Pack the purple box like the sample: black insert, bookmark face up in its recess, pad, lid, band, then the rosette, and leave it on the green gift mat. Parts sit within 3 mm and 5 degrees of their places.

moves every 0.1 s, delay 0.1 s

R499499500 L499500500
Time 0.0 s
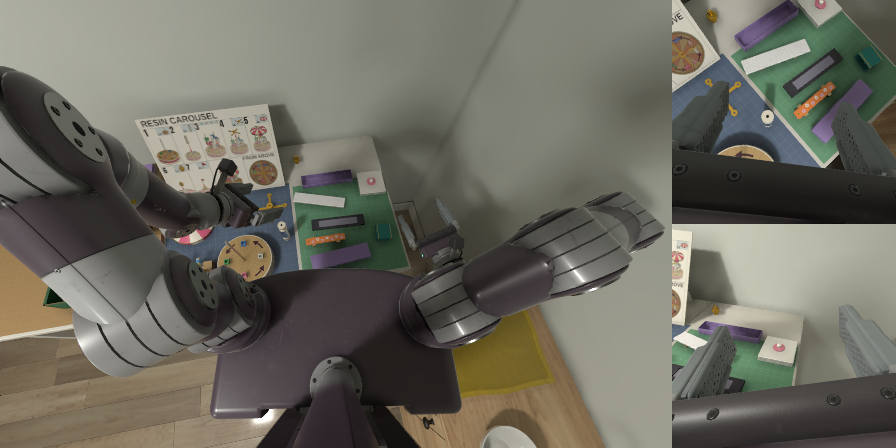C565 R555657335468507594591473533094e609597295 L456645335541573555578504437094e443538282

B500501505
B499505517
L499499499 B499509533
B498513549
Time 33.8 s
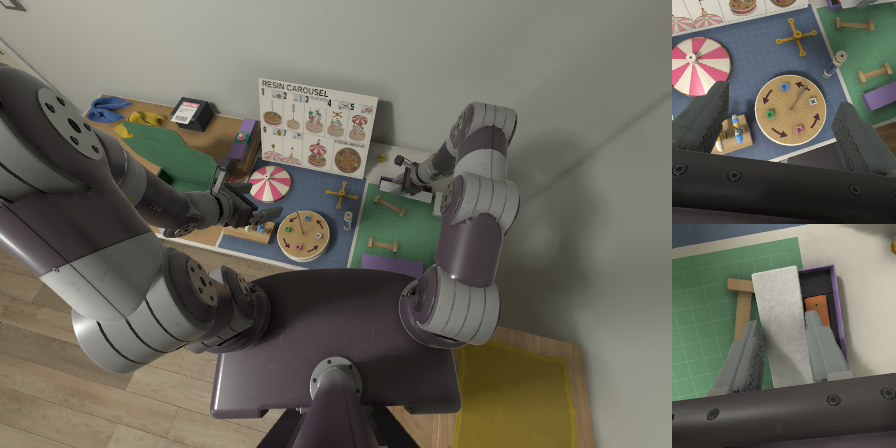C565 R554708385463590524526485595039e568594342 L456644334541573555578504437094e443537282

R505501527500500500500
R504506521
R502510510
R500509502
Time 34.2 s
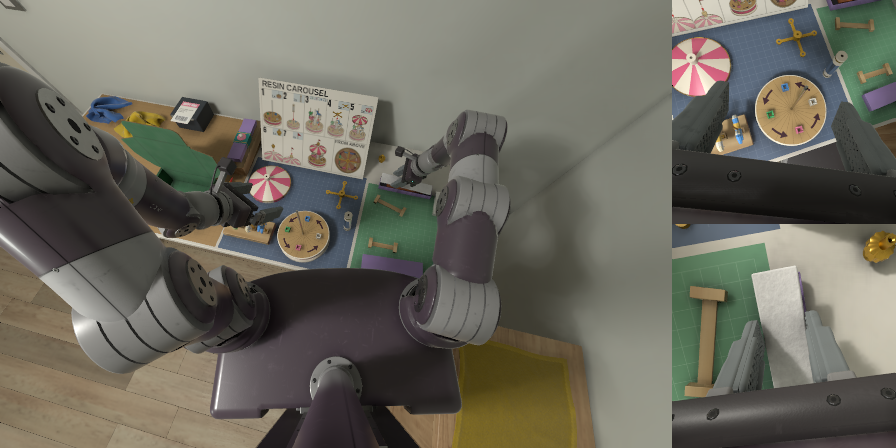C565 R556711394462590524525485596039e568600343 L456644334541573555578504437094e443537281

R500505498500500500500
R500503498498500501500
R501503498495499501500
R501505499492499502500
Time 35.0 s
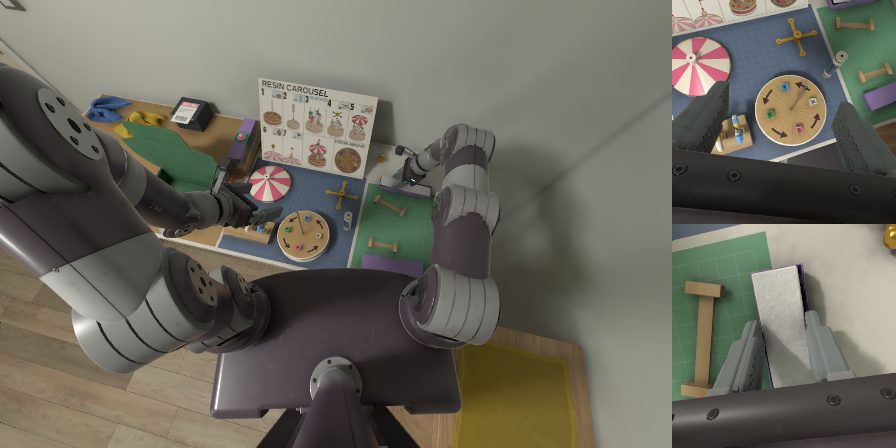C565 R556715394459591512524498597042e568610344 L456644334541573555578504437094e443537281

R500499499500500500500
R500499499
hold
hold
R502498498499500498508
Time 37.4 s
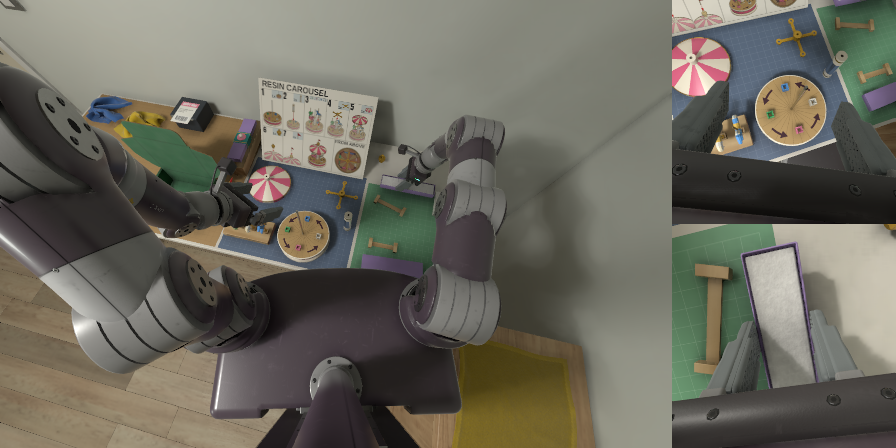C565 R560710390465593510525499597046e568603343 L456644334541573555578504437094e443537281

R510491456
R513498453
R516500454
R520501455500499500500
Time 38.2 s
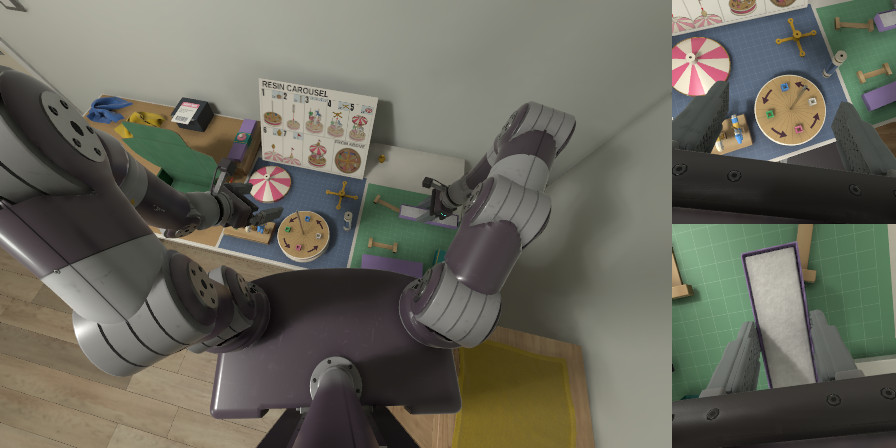C565 R575708355465593510524499597046e584588333 L456644335541573555578504437094e443538282

R515522477
R508522487
R503519494
R501511498
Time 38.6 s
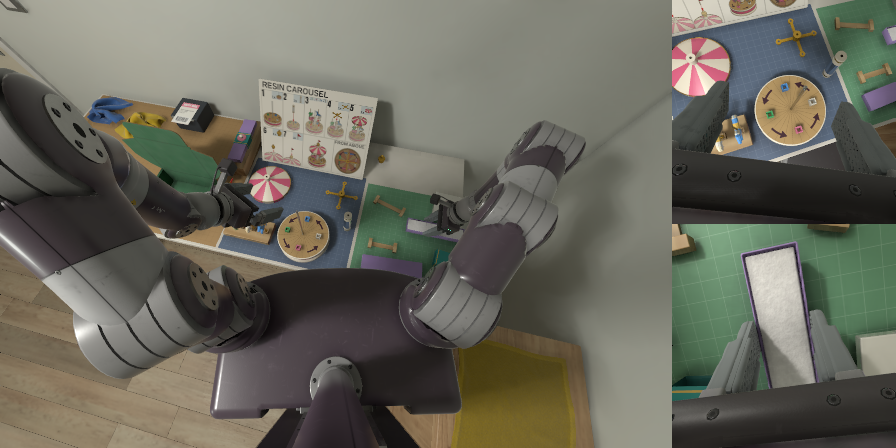C565 R581717348464593509524499597046e592595330 L456645335541573555578504437094e443538282

R500503499500500499509
hold
hold
hold
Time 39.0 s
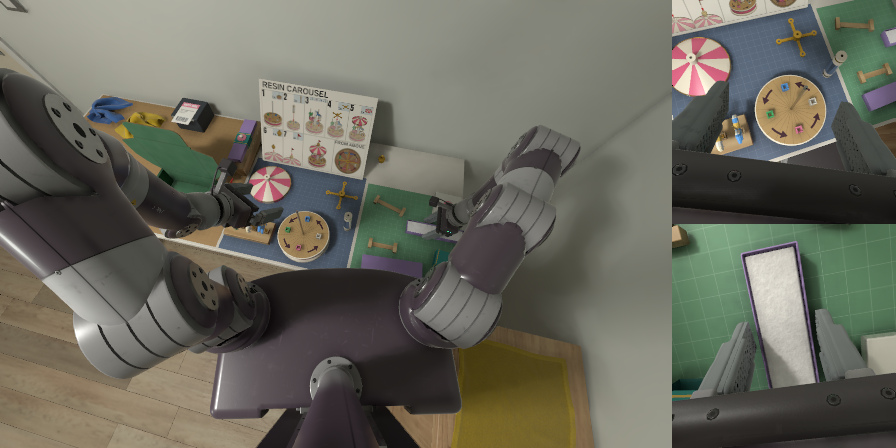C565 R581719347465593509524499597055e593598330 L456645335541573555578504437094e443538282

hold
hold
R499489499
R496478497
R485474490500499500500
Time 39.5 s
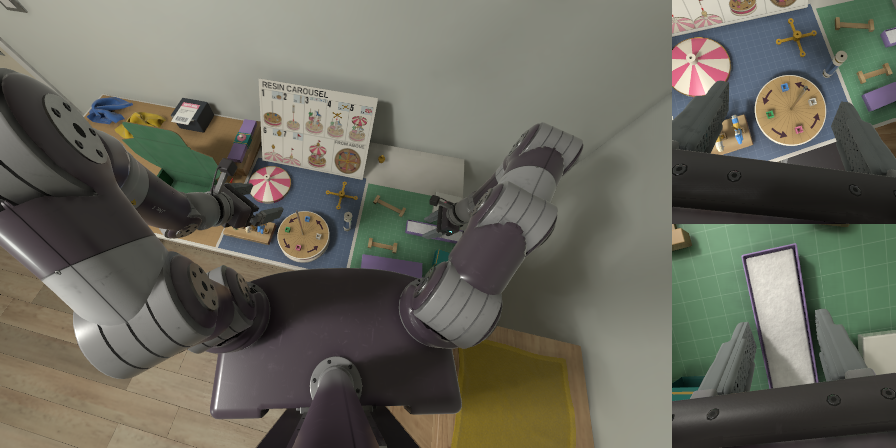C565 R581716347465593509524499597055e592596330 L456645335541573555578504437094e443538282

R472476482500499499506
R462485475500498499500
R456495470500498499500
R454501468499498499500
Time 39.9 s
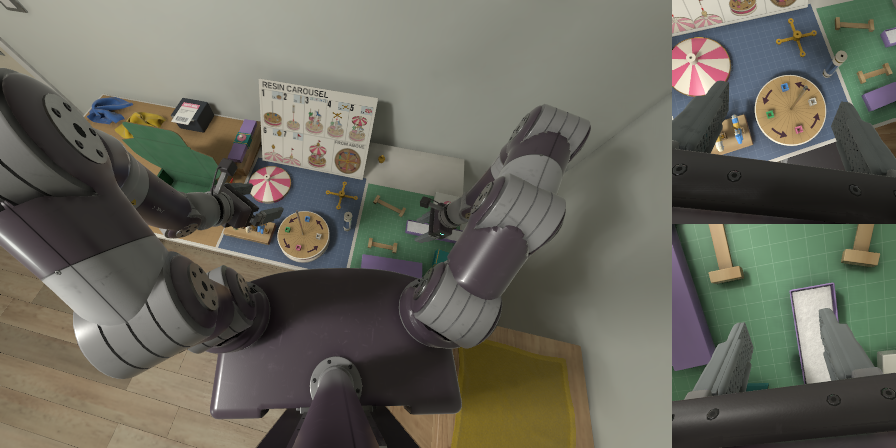C565 R569709340466594509522498598061e587586329 L456645335541573555578504437094e443538282

R454501468499497498500e465501499
R453501468e461502499
R455502469500498499500 Le499499502
R456502469500498498500
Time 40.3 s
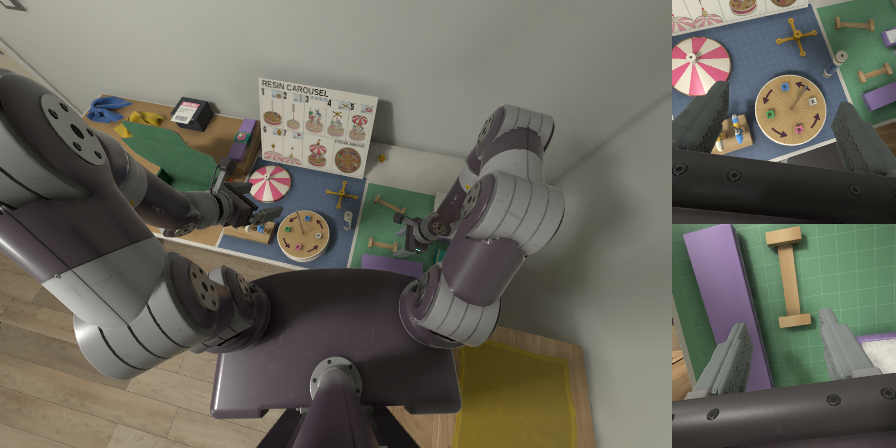C565 R549708327469595507519499598061e572584329 L456643335541573555578504437094e444537281

R460502472500498498500
R471506479
R483509488
R493506495
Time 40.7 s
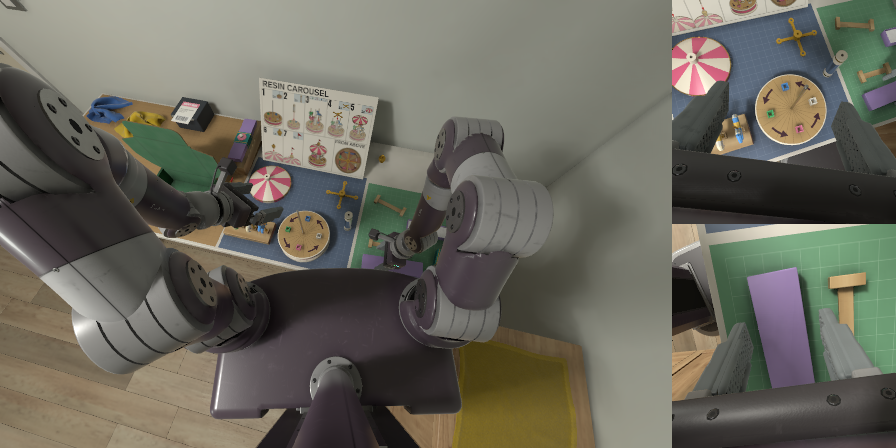C565 R535711317471596506516498599061e555587327 L456644335541573555578504437094e444537282

hold
hold
R500500500500499500500
hold
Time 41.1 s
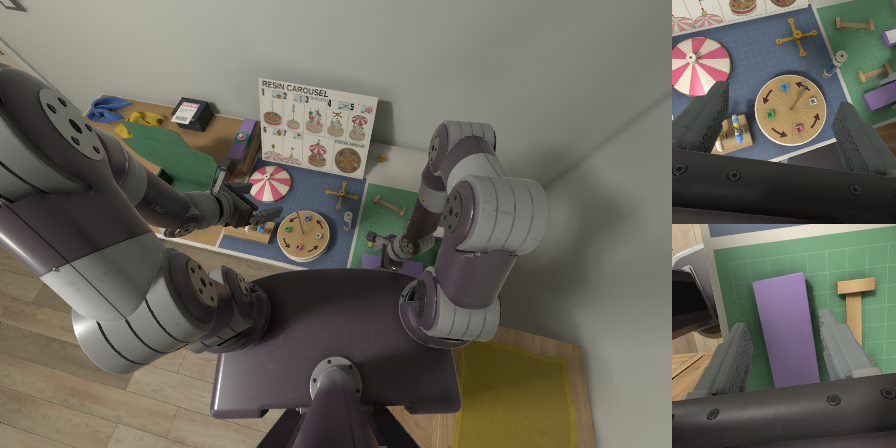C565 R534712316470595506516499599061e552589327 L456644335541573555578504437094e443537282

hold
R500508499
R500517499500500501500
R500519499
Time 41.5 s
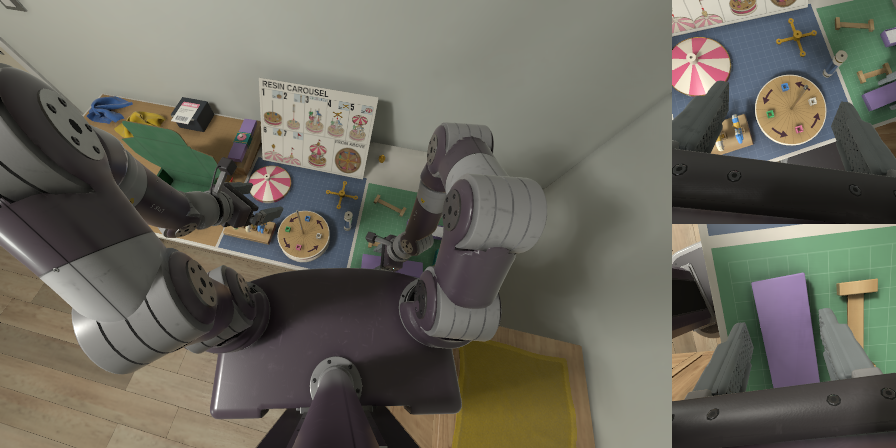C565 R534715316470595506515499599061e552591327 L456644335541573555578504437094e443537282

R501516499
R501509499
R500503499
hold
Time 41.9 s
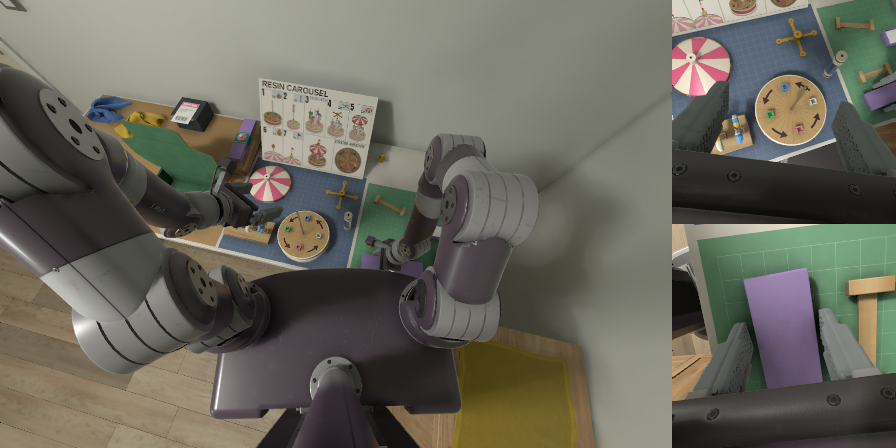C565 R534721316470595506515499599061e553598328 L456644335541573555578504437094e443537282

R500499500500500500487
R500499500
hold
hold
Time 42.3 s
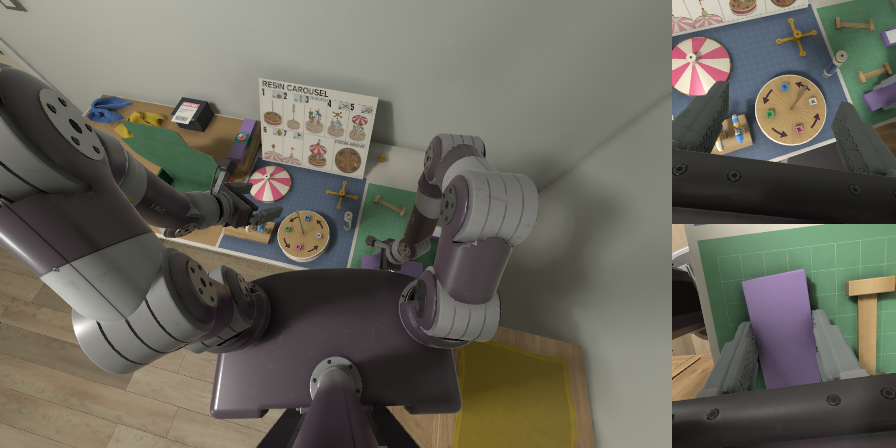C565 R534720316470595506516499599050e553598328 L456644335541573555578504437094e443537282

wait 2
R500489499
R503478501
R513471506501501500500
R524470511503502500500
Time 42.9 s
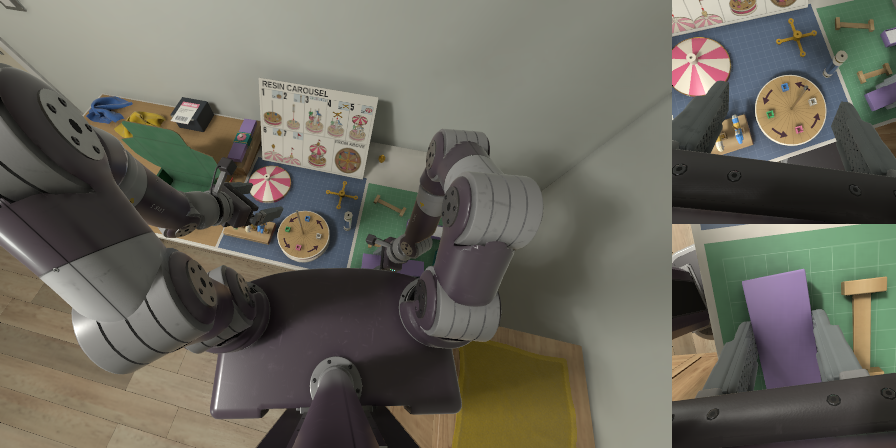C565 R534716316470595506515499599050e554594327 L456644335541573555578504437094e443537282

R537481517504503501500
R546494522505503501500
R550501524505503501500
R551502524506503500500
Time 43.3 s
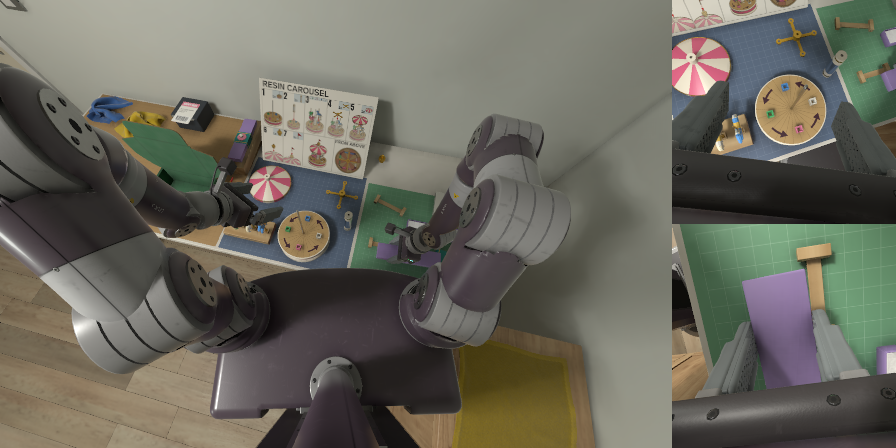C565 R548708323469594512519494598050e570585324 L456644335541573555578504437094e443537282

R549502523506503500500
R546501522505503500500
R535500517504502500500
R525500511
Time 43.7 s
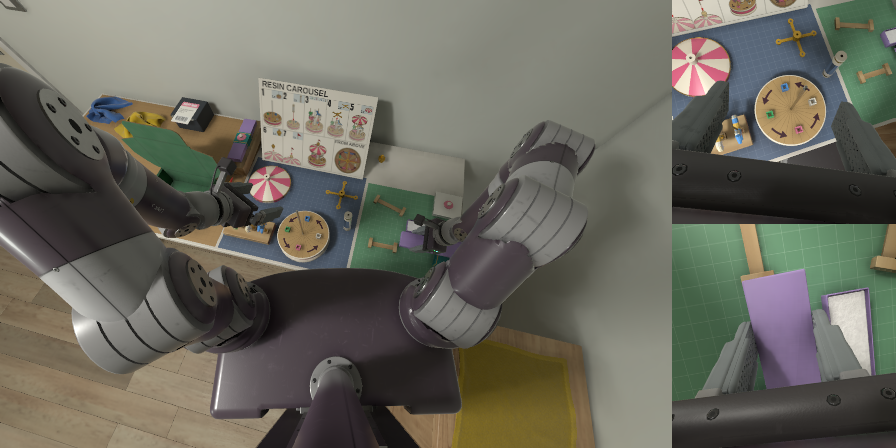C565 R568709333468593521523486596050e587586321 L456644335541573555578504437094e443537282

R512500505502501499500
hold
hold
R499499499500500500500
